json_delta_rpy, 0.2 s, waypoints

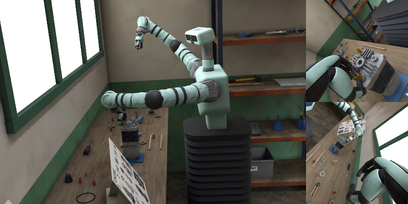R 440 -438 551, 9 -3 -100, 34 94 1, 12, tips 14 22 91, 14 57 92, 6 36 63. L 504 153 222, -1 0 -100, 27 96 0, 5, tips 15 -28 90, 15 -55 92, 5 -36 62. Base. Camera 191 1995 886, 7 -96 -28, -100 -5 -7

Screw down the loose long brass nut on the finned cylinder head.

{"right": {"position": {"x": 0.5, "y": -0.6, "z": -0.3}, "thumb": {"thumb_x": 0.3, "thumb_y": -0.8, "thumb_z": -0.4}, "middle": {"middle_x": 0.0, "middle_y": 0.0, "middle_z": -0.8}}, "left": {"position": {"x": 0.3, "y": -0.2, "z": -1.5}, "rotation": {"roll": -0.1, "pitch": -0.6, "yaw": -11.5}, "grip": 0.04, "thumb": {"thumb_x": 0.0, "thumb_y": -3.0, "thumb_z": 0.0}, "index": {"index_x": -0.1, "index_y": -0.6, "index_z": -0.1}, "middle": {"middle_x": 0.0, "middle_y": 0.1, "middle_z": -0.7}}}
